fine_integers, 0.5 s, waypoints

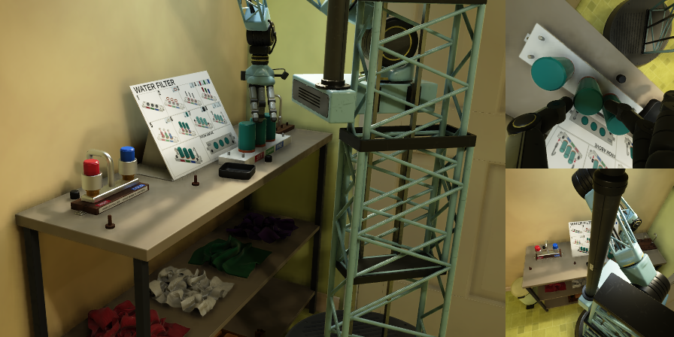R 468 251 990, -2 0 -100, -99 10 2, 55, tips 0 -42 175, 30 123 158, 0 36 178, -30 122 159. Camera -1373 762 1400, 92 -25 -30, -25 -97 3
46779,25076,99010,20985,-23179,-290,5520,0,-4228,17545,3034,12348,15817,0,3622,17755,-3034,12206,15946

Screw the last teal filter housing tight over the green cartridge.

46800,25129,99547,28912,-11720,-162,6645,0,-4621,17545,3034,12394,15759,0,4398,17755,-3034,12512,15631
